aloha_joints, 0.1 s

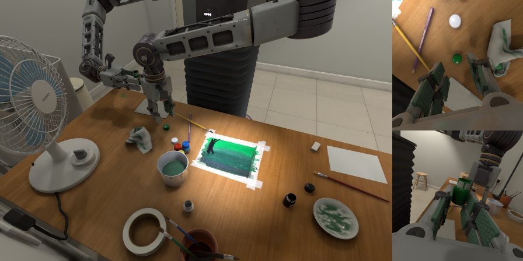R joints 60 77 -91 104 0 63 -121, 457 -209 134, 0 100 0, 100 0 0, 25. L joints 93 13 -104 88 94 -77 140, 527 -67 74, -1 0 -100, 91 -42 -1, 46. Torso joints 260. Camera 962 266 525, -63 -30 -72, -40 92 -3
[1.627, 0.219, -1.816, 1.533, 1.645, -1.336, 2.439, 0.41, 1.044, 1.342, -1.585, 1.817, 0.002, 1.095, -2.114, 0.23, 0.260]

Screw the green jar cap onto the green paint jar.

[1.623, 0.217, -1.823, 1.533, 1.634, -1.332, 2.442, 0.41, 1.044, 1.341, -1.585, 1.817, 0.002, 1.095, -2.114, 0.00, 0.260]
